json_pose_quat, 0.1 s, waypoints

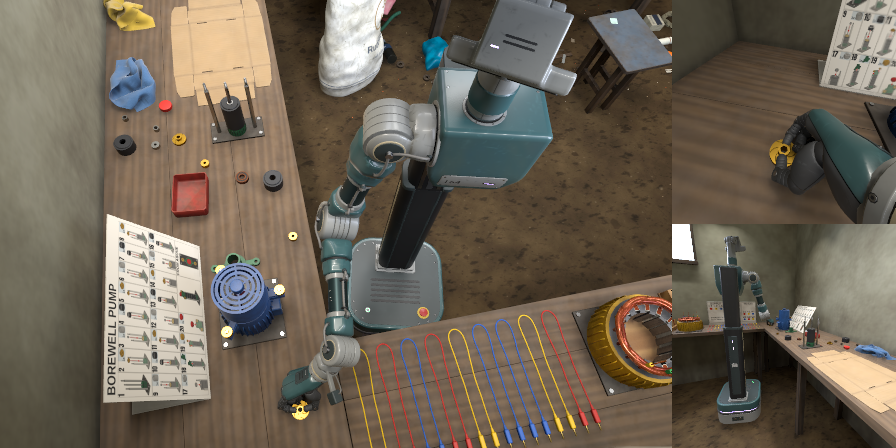R 544 -325 805, 49 6 -87, 11 -99 -1, 6, tips 18 30 106, 19 59 108, 6 43 74, -10 40 66, -21 39 59. Base. Camera 614 -265 2036, -43 0 -90, -5 100 3
{"arm": {"position": [0.544, -0.325, 0.805], "rotation": [0.019, -0.965, -0.053, -0.258], "gripper": 0.006, "thumb": [0.018, 0.030, 0.106], "index": [0.019, 0.059, 0.108], "middle": [0.006, 0.043, 0.074], "ring": [-0.010, 0.040, 0.066], "little": [-0.021, 0.039, 0.059]}, "base": [0.000, 0.000, 0.000]}

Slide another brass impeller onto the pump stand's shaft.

{"arm": {"position": [0.544, -0.325, 0.807], "rotation": [0.019, -0.965, -0.053, -0.257], "gripper": 0.000, "thumb": [0.019, 0.039, 0.103], "index": [0.019, 0.055, 0.104], "middle": [0.006, 0.043, 0.070], "ring": [-0.010, 0.040, 0.062], "little": [-0.021, 0.039, 0.056]}}
